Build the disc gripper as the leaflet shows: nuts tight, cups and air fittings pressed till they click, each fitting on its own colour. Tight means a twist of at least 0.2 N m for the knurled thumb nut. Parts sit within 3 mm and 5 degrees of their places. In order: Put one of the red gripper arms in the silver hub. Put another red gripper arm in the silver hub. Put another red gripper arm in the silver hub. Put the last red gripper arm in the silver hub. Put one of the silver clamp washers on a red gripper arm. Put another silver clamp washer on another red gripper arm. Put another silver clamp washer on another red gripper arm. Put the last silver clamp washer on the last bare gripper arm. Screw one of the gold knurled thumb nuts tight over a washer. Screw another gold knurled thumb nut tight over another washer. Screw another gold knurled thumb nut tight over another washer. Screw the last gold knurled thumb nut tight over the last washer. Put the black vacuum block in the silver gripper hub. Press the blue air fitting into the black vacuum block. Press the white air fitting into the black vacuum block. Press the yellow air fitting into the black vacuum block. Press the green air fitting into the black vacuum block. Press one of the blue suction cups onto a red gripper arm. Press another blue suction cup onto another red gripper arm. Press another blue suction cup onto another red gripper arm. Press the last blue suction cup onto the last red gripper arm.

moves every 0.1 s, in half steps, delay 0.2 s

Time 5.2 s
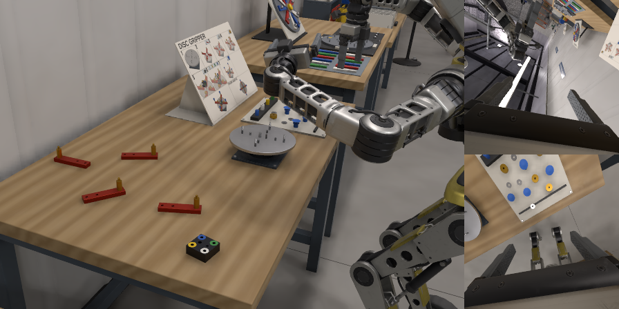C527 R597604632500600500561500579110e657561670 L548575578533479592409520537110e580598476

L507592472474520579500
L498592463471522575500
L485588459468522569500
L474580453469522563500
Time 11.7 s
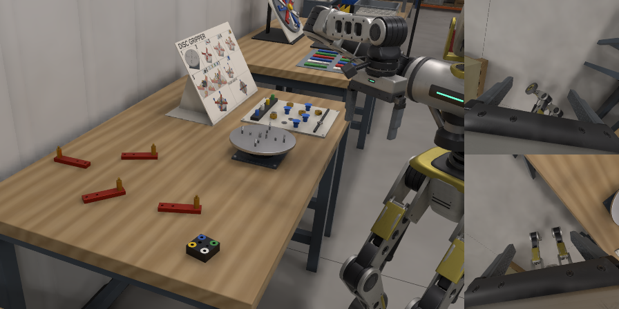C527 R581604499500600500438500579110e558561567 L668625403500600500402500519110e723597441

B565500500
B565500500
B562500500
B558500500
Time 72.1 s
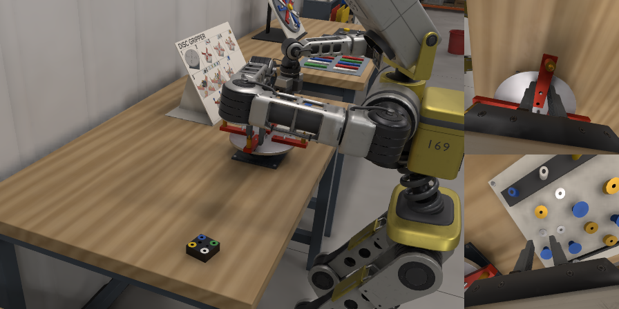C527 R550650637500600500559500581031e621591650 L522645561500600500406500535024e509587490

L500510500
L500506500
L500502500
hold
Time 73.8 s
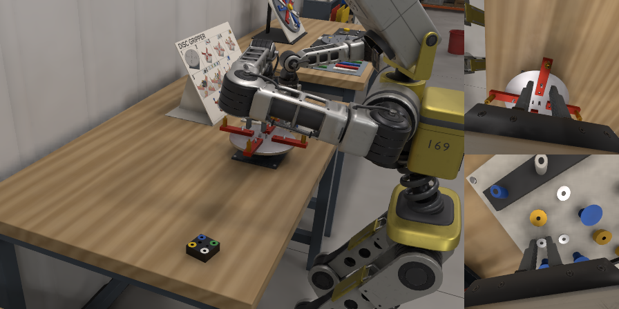C527 R551660638501600500559499581019e620593650 L522632556500600500406500535033e509581486

L491490379e503494383
L493490376
L491488375
L491488375
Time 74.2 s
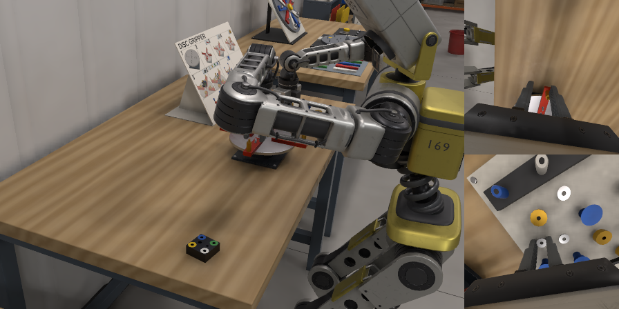C527 R550660638501600500559500581019e620593650 L520630533500600500406500535033e508581465

L491488375
L491490375
L489490374
L490490377
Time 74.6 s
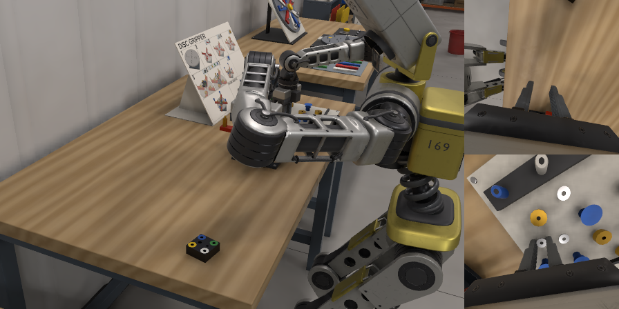C527 R550660638501600500559500581019e620594650 L519627506500600501406500535033e516583437

L491490388
L494490405
L494494432
L496496458
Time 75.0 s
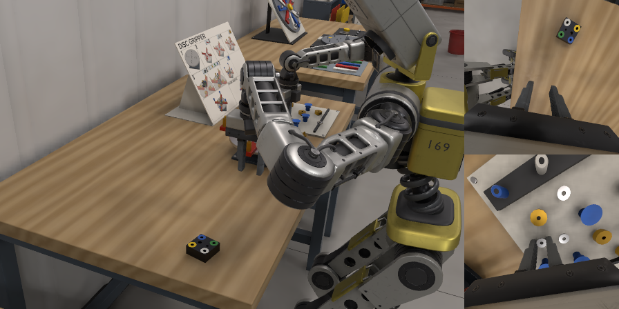C527 R551660638501600500559500581019e620594650 L517625481500600500406500535033e533588415

L496498480
hold
hold
hold
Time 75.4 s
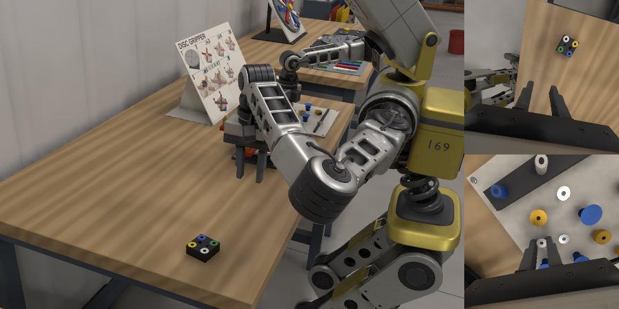C527 R551660638501600500559499581019e620594650 L516624473500600500406500535033e542591409

R501488498
R499472497
R495450488
R491434473e494478499
R482426451e472472497
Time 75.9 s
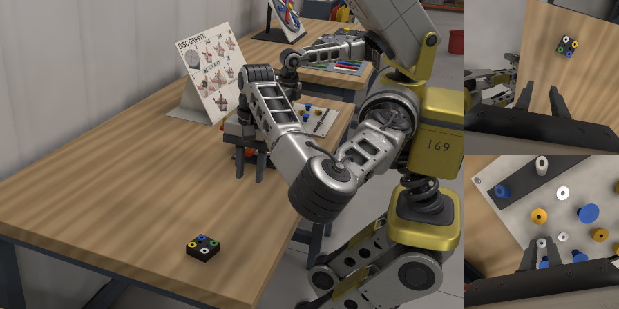C527 R550657638501600500558499581019e621593650 L516624473500600500406500535033e541591409

R475428429e460468495
R469432415e445468493 L500500500
R465438409
R463458401
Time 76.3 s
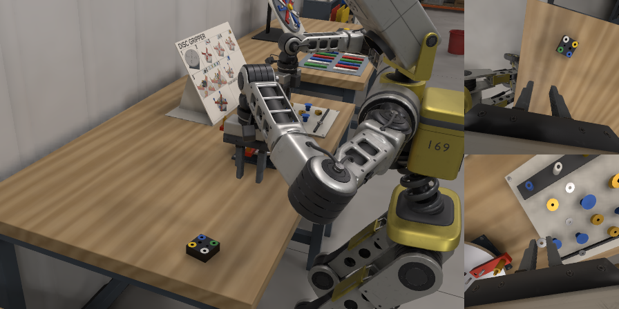C527 R547642628500600500559499581019e615587649 L516624473500600500406500535033e541591409

R460478393499500502500
R458492387e413478468
R458502387e411480460
R458508387e409482450
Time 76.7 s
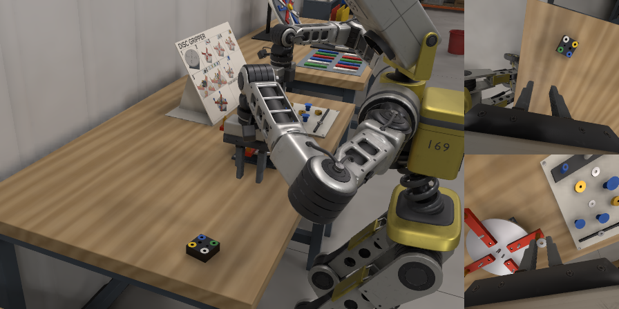C527 R539633606501600501559499581019e599581645 L516624473500600500406500535033e541591409

R458510387
R460510393
R463512401
R470514422
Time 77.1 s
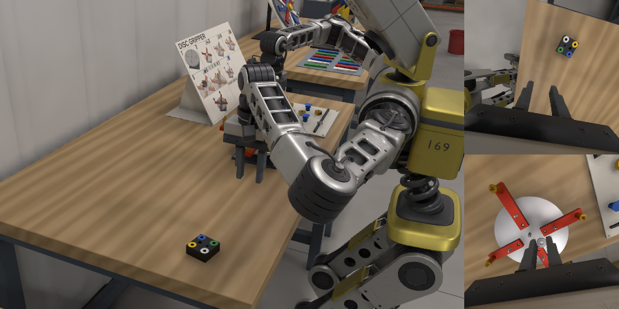C527 R530634581500600501559499581019e579578634 L516624473500600500406500535033e541591409

R479514445
R488520470
R496522487
R497514496
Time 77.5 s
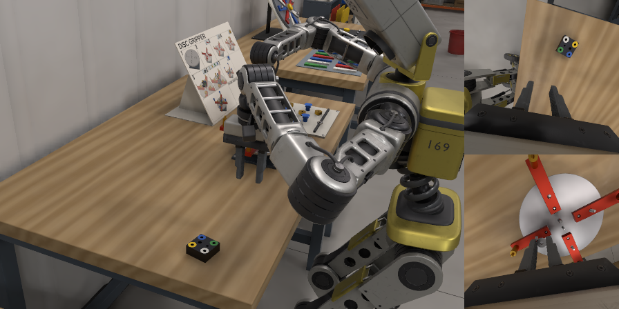C527 R524637564500600500559499581019e566578622 L516624473500600500406500535033e541591409

R500504500499500502500
hold
R500500500
hold
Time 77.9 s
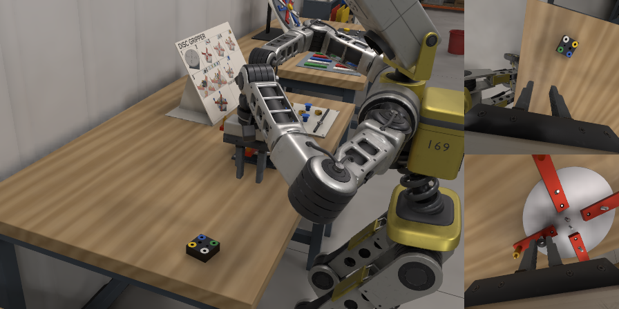C527 R523640562500600500559500581019e564580621 L516624473500600500406500535033e541591409

hold
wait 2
R500504500501500498500
R498510499
R498512499
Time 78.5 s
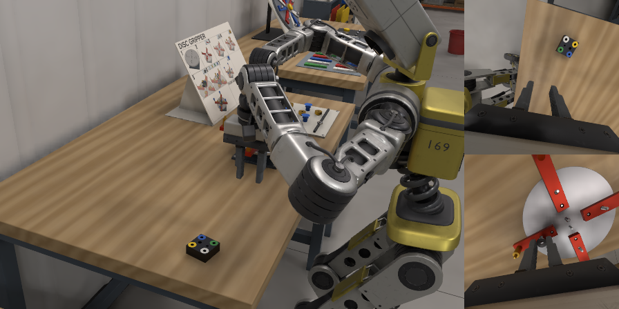C527 R523640562499600500559501581019e565580621 L516624473500600500406500535033e541591409

R499510502
R499510502
R500510500
R500510500
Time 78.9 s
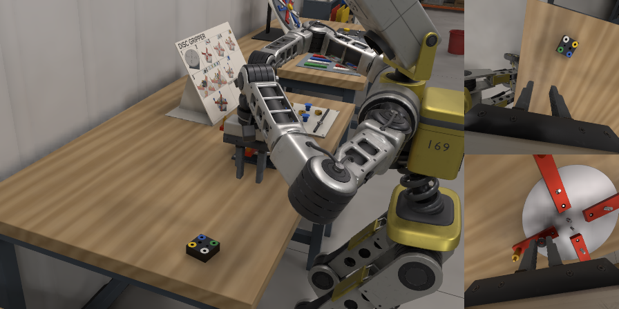C527 R523642562500600500559500581019e564581621 L516624473500600500406500535033e541591409

R500510500e500498500
R500510500
R500508500
R500506500
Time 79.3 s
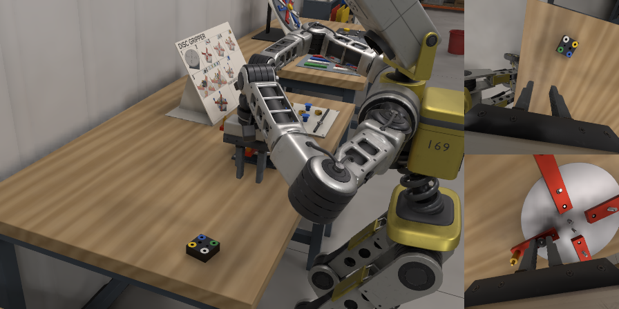C527 R523644562500600500559500581019e564581621 L516624473500600500406500535033e541591409

hold
hold
R500504500500500500510
hold
hold
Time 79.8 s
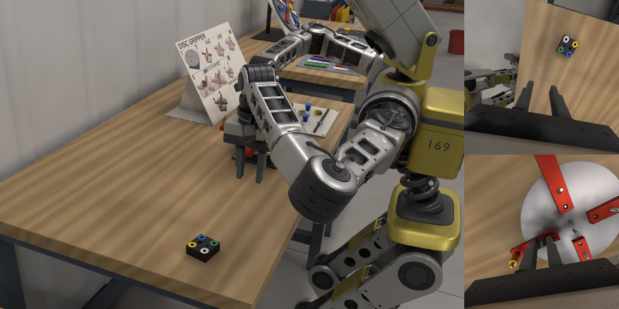C527 R523645562500600500559500581019e564582621 L516624473500600500406500535033e542590409

hold
R501496503
R501482503
R505468512
R511460528
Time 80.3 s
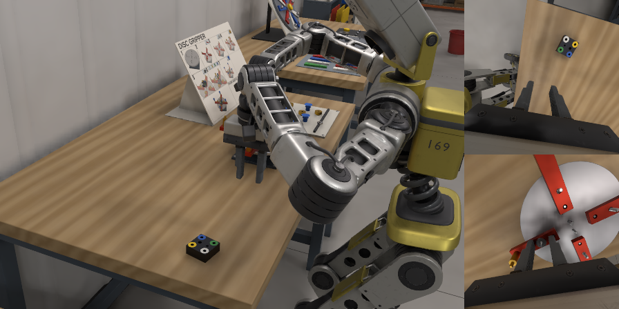C527 R523644562500600500559500581029e564581621 L516624473500600500406500535033e542591409

R521464553
R532474579
R541482597500500500503
R545482607e590500565
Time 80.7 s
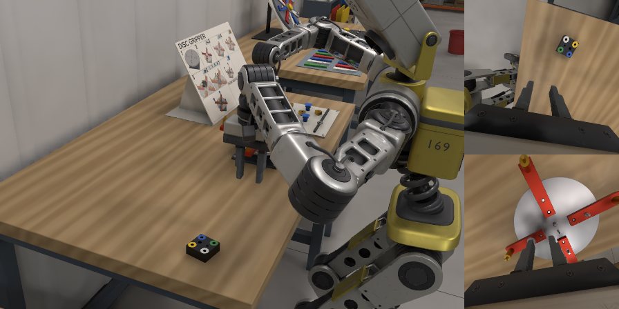C527 R526637571500600500559500581029e569578626 L516624473500600500406500535033e542590409

R546484613e597504560
R549488616e601512553
R549496616e601518544
R549502616e597520533
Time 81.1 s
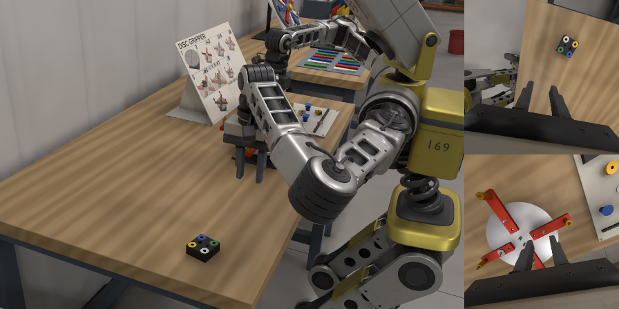C527 R536633594499600500559501581032e588579640 L516624473500600500406500535033e542591409

R545514615
R545530612501500498500
R545544607
R544550605
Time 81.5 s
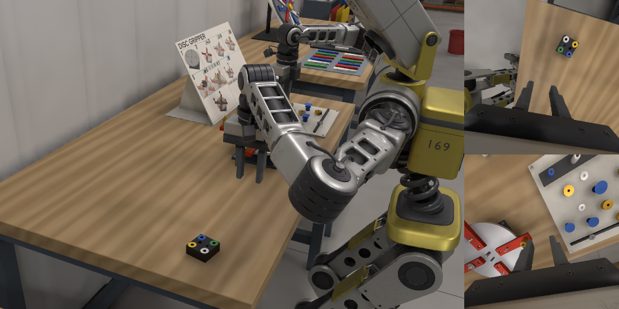C527 R546635619500600499559501581032e610584648 L516624473500600500406500535033e542590409

R538548593
R532540574
R523530552
R512524529
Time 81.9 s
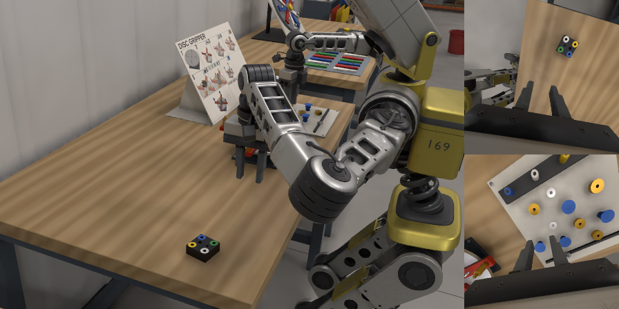C527 R555645641500600499558500581032e625590650 L516624473500600500406500535033e542590409

R504518513
hold
R500502500
hold
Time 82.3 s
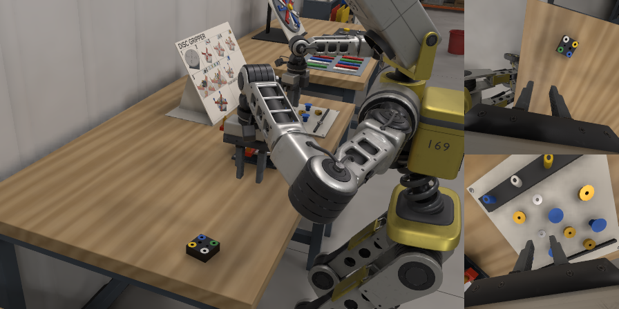C527 R557650646500600500558500581032e629592650 L516624473500600500406500535033e542590409

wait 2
R500510500
R499522497
R501538498
R500546500502498501500
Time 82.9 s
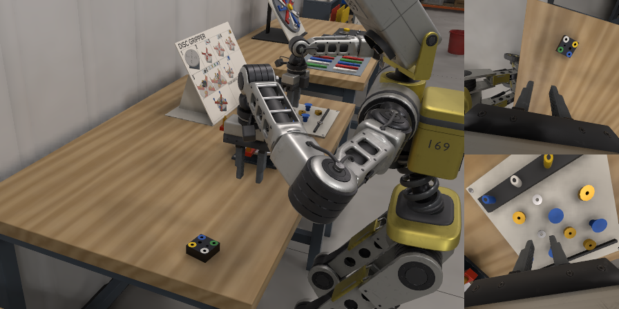C527 R557650646500600500559500581032e629593650 L516624473500600500406500535033e542590409

R500538500
R498524499500500500494
R500512500
hold
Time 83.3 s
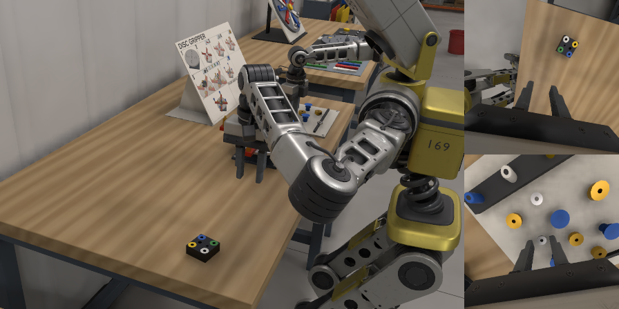C527 R557659646500600501558499582032e629594650 L516624473500600500406500535033e542590409

hold
R500500500500500500474
hold
hold
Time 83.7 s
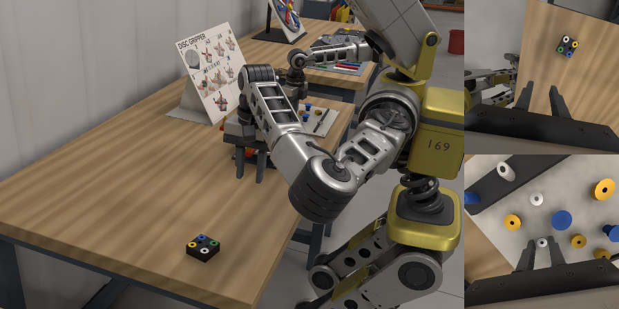C527 R557660646500600500558500581026e628594650 L516624473500600500406500535033e542590409

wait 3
R500486500
R497470496
R489450486
R479436471e482480500
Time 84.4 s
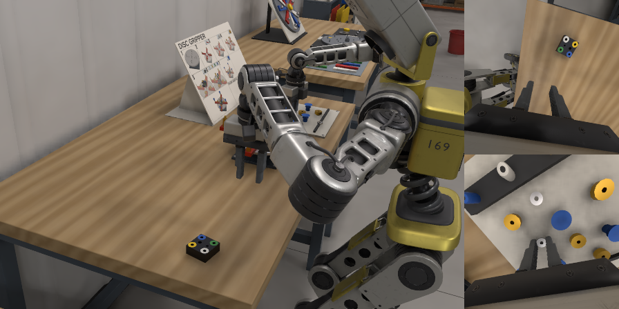C527 R557659646500600500558500581018e628594650 L516624473500600500406500535033e542590409

R462434447e457470501
R447440427500500500500
R439444411
R435444407
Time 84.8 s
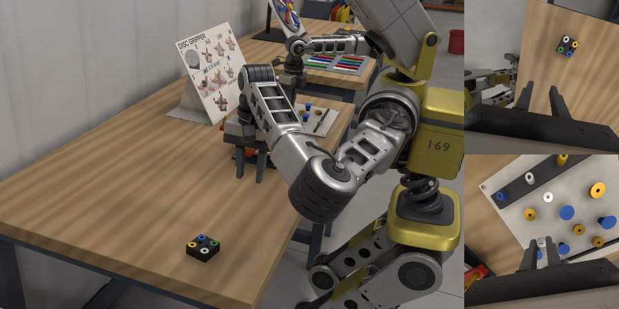C527 R552647640500600500558500581018e624590650 L516624473500600500406500535033e541591409

R430450402
R428462399
R427482396499500502500e398472462
R425500395e400480454
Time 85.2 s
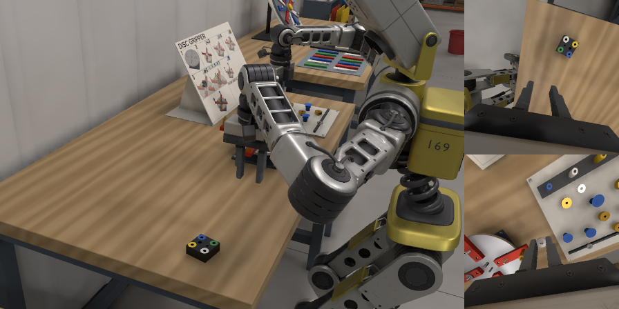C527 R539635620500600501558499581018e605584647 L516624473500600500406500535033e541591409

R427510396e402490446
R432516403e409496441
R445516423
R459518444
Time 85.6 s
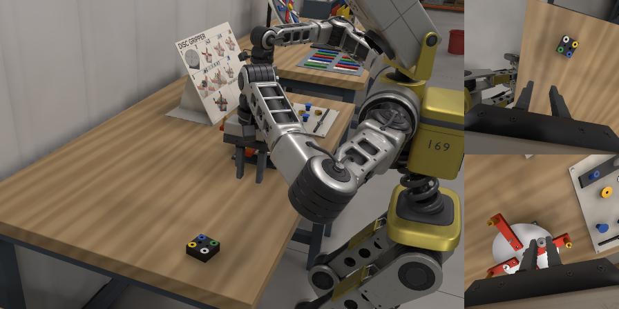C527 R523634597500600501558499581018e582579637 L516624473500600500406500535033e541591409

R476522468
R489526486
hold
R500506500
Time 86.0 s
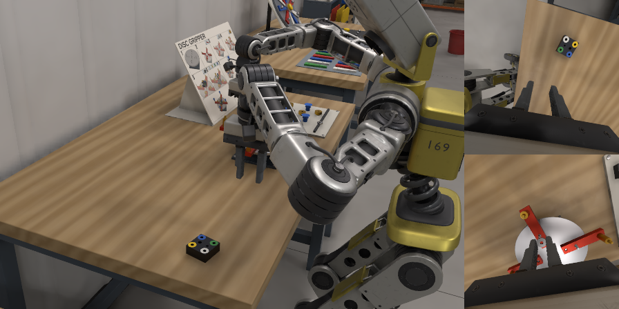C527 R514638584500600500558500581018e571580628 L516624473500600500406500535033e541591409

hold
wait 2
R499502502
R499506502498500499500
R500510500
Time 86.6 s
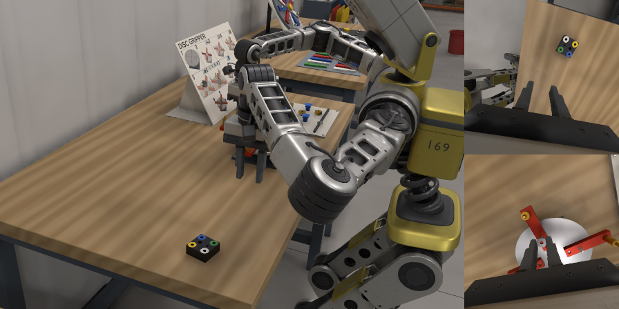C527 R513640583499600500558500581018e570581628 L516624473500600500406500535033e541591409

R500510500
R500510500
R500510500
R500510500
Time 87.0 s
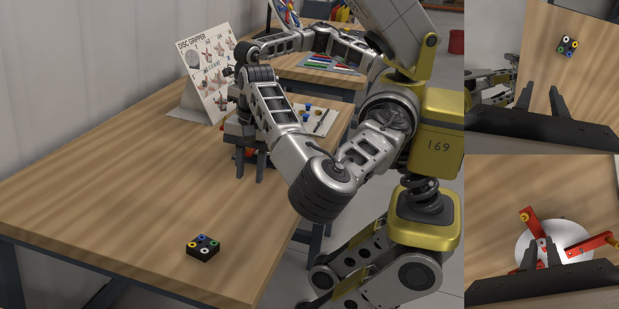C527 R513641583500600499558501581018e570582628 L516624473500600500406500535033e541591409

R500510500
R500512500
R500512500
hold
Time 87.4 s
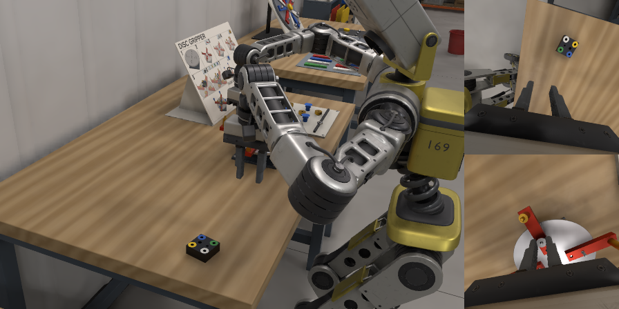C527 R513644583500600499558500581018e570583628 L516624473500600500406500535033e541591409

hold
R502504501500500500512
hold
hold
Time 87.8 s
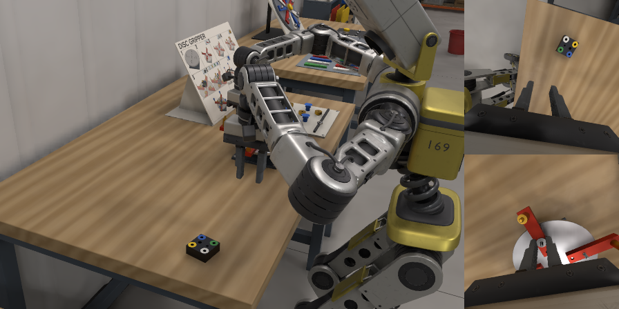C527 R513645583500600500558500581018e570584628 L516624473500600500406500535033e541591409

R502504501 L500500500
R502502501
R504490502
R506476505
R514462512
R529458523
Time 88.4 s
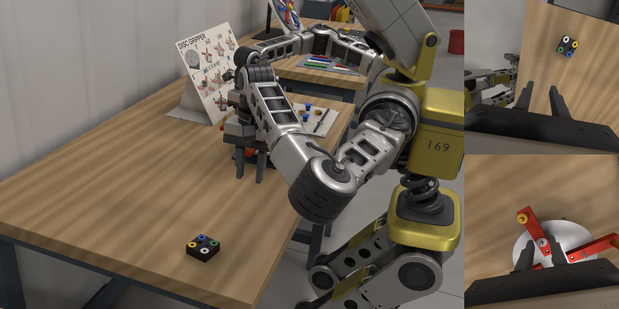C527 R514644583500600500558500581030e570584628 L516624473500600500406500535033e542591409

R553462542
R572472556
R585480567e591492555
R591484573501500498500
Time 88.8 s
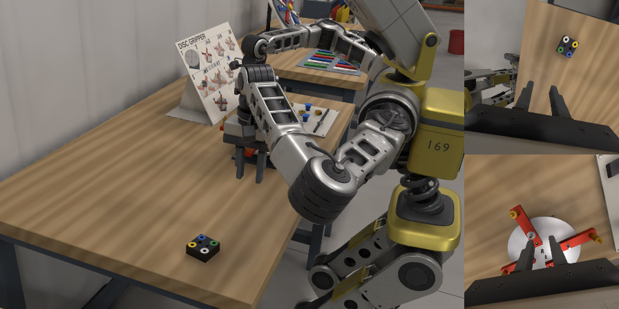C527 R520636589500600500558501581030e577580634 L516624473500600500406500535033e542591409

R597490575
R597500575
R596512577
R594524576
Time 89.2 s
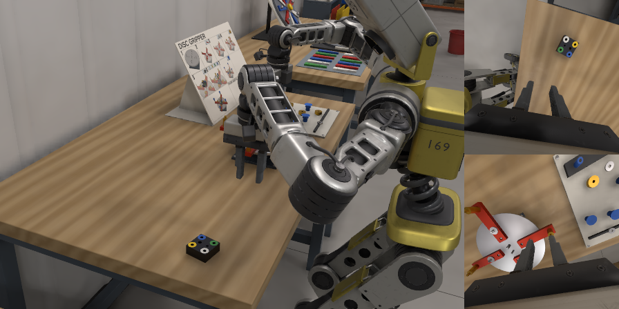C527 R539633604500600500558500581030e599581645 L516624473500600500406500535033e542591409

R593534573
R592540571
R590542570
R585540567
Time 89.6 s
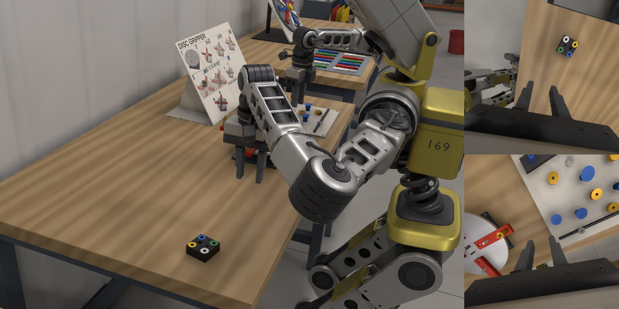C527 R560637620500600500558501581030e626589650 L516624473500600500406500535033e542591409

R571534556
R553526542
R532522525
R516520513e514512489
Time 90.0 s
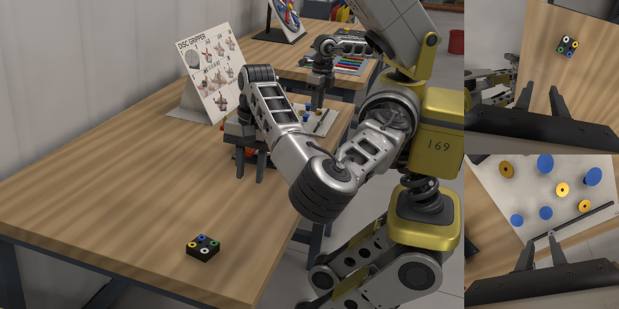C527 R578645634500600499558501581030e649596645 L516624473500600500406500535033e542591409

R504512504
hold
R500500500
hold
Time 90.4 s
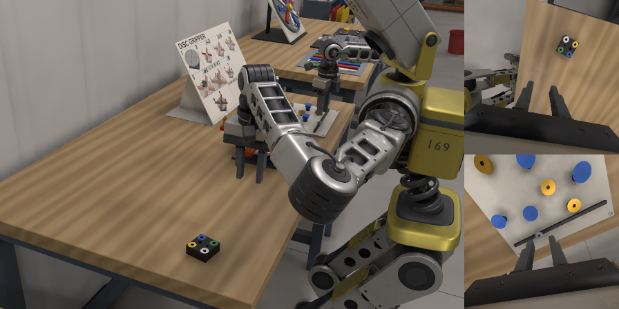C527 R582649638500600500558500581030e654598642 L516624473500600500406500535033e542591409

hold
R498508495
R496516491
R495528493502502501500
R497538496
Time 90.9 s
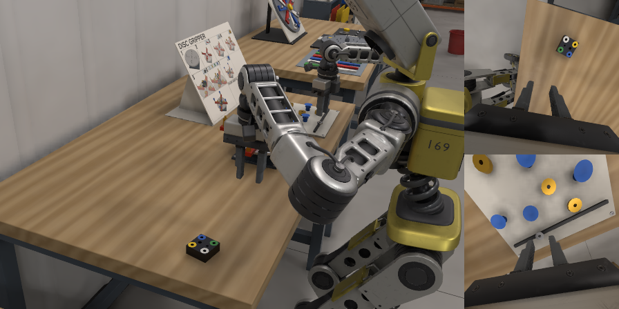C527 R582651637500600500558500581030e654598642 L516624473500600500406500535033e542591409

R500534500500500500500
R502524501500500500496
R500512500500500500500
R500504500500500500472
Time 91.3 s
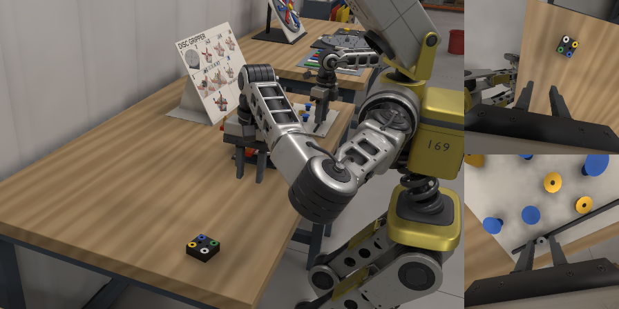C527 R581658637500600501559499581030e653598643 L516624473500600500406500535033e542591409

hold
R500500500
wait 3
R498488499
R498474495
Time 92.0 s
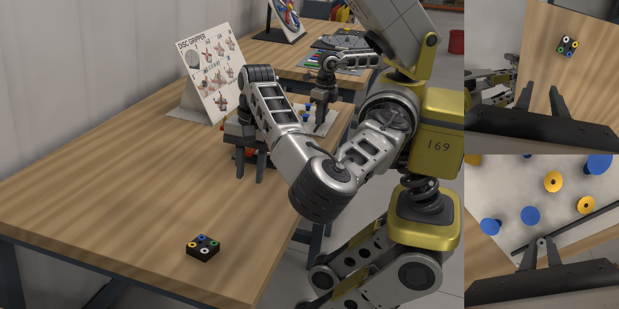C527 R581658637500600501559499581018e653597643 L516624473500600500406500535033e542591409

R489462481
R479458465
R465464440
R454472419
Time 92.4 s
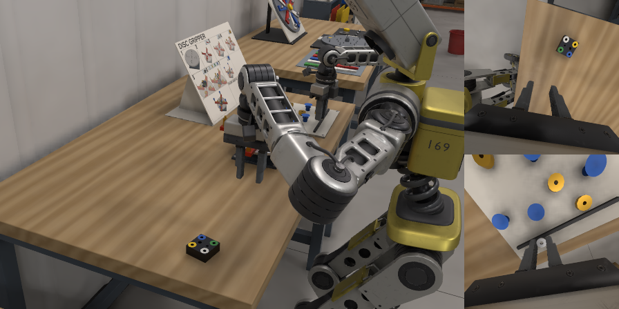C527 R580652634500600501559499581018e652597643 L516624473500600500406500535033e542591409

R443476404
R438476395497500501500e385462520
R438478393e372458510
R439476393e364458494
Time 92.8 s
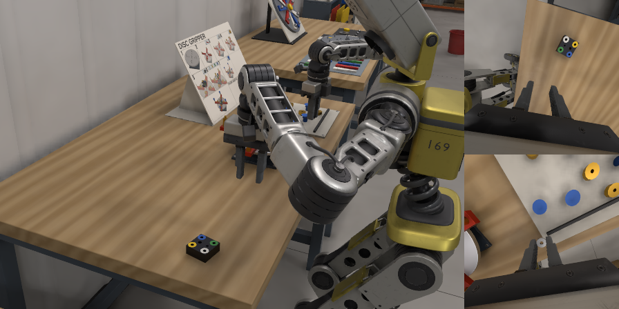C527 R569646616500600501559499581018e636593648 L516624473500600500406500535033e542591409

R438476391e363460483
R438476393e365462466
R439476398e377466456
R444478407e392472448
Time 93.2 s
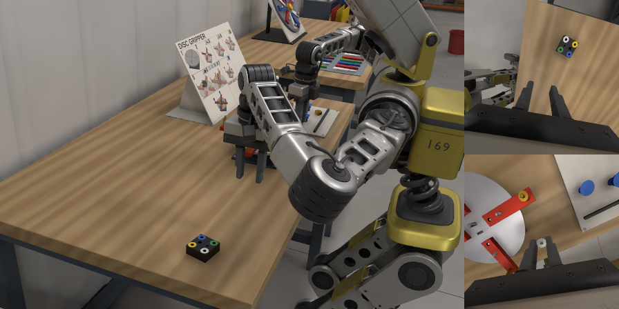C527 R556641592500600501559499581018e607584648 L516624473500600500406500535033e542591409

R456488427e421480456
R470498449
R483510471
R491518487
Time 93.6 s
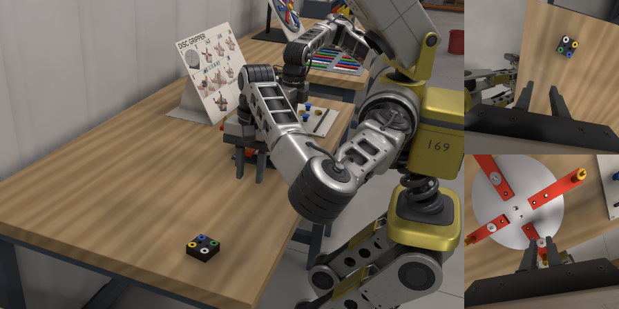C527 R546637574500600500559499581018e583577637 L516624473500600500406500535033e542591409

R497514496
hold
hold
hold
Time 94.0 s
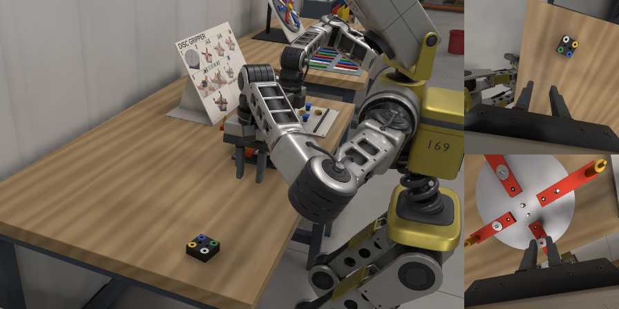C527 R544640571500600500559500581018e579578634 L516624473500600500406500535033e542591409

hold
R497502501
R497506501
R497510501
R498510499
R500510500
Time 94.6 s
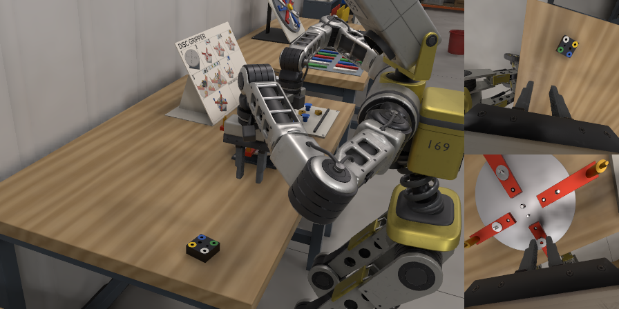C527 R544641572500600500559500581018e579579634 L516624473500600500406500535033e542591409

R500510500
R499510502
R500510500
R500510500
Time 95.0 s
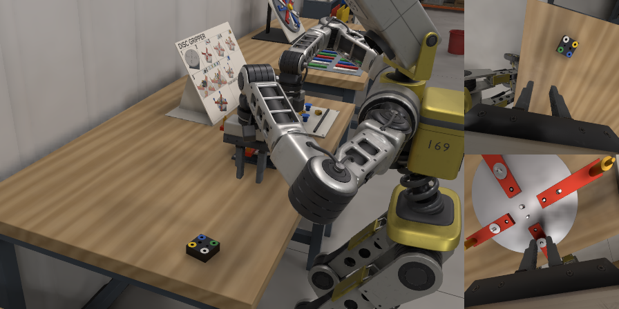C527 R544643572500600500559500581018e578580634 L516624473500600500406500535033e542591409

R500510500
R500506500
hold
hold
